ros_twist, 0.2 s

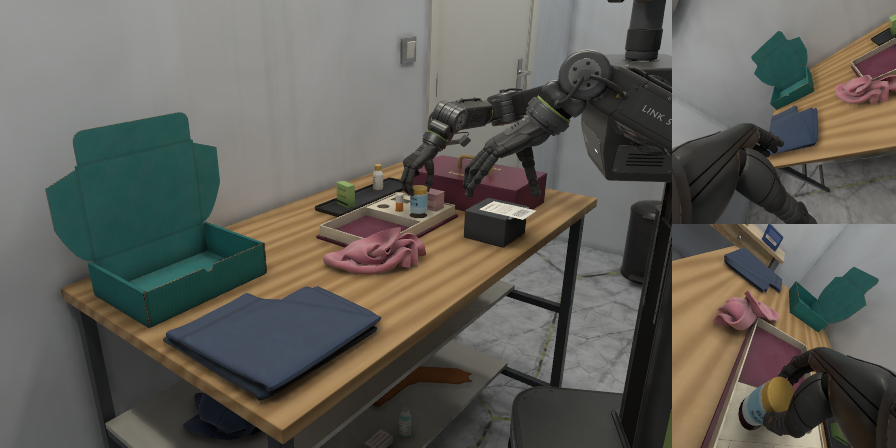R 509 -94 903, 0 0 -100, 79 61 0, 36, tips 13 15 104, 20 64 105, 5 63 105, -9 35 47, -18 35 43. L 345 453 1087, 0 0 -100, -100 0 0, 81, tips 13 10 103, 18 -89 104, 3 -90 105, -11 -90 102, -24 -88 86. Base. Camera 420 1355 1376, 19 -91 -36, -98 -20 -3

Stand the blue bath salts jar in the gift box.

right_twist: {linear: {x: 0.001, y: 0.000, z: -0.006}, angular: {x: 0.00, y: 0.00, z: 0.00}}
right_gripper: {position: 0.021}
right_thumb: {thumb_x: 0.000, thumb_y: 0.000, thumb_z: 0.000}
right_index: {index_x: 0.000, index_y: 0.000, index_z: 0.000}
right_middle: {middle_x: 0.000, middle_y: 0.000, middle_z: 0.000}
right_ring: {ring_x: 0.000, ring_y: 0.000, ring_z: 0.000}
right_little: {little_x: 0.000, little_y: 0.000, little_z: 0.000}
left_twist: {linear: {x: 0.000, y: -0.002, z: 0.001}, angular: {x: 0.00, y: 0.00, z: 0.00}}
left_gripper: {position: 0.081}
left_thumb: {thumb_x: 0.000, thumb_y: 0.000, thumb_z: 0.000}
left_index: {index_x: 0.000, index_y: 0.000, index_z: 0.000}
left_middle: {middle_x: 0.000, middle_y: 0.000, middle_z: 0.000}
left_ring: {ring_x: 0.000, ring_y: 0.000, ring_z: 0.000}
left_little: {little_x: 0.000, little_y: 0.000, little_z: 0.000}
cmd_vel: {linear: {x: 0.000, y: 0.000}, angular: {z: 0.00}}
